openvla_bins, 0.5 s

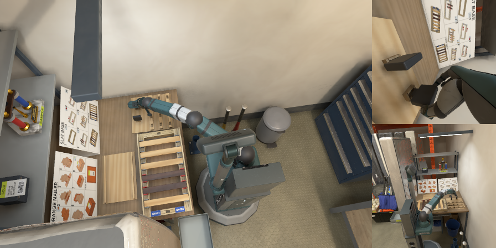R -358 -144 1776, -4 -20 98, -99 12 -2, 33, tips 15 13 124, 15 79 125, 7 44 64. Base. Camera 1640, -3 -40 -91

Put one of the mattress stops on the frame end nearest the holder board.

155 140 66 122 129 127 49 128 128 128 128 128 128 128 129 128 128 128 128
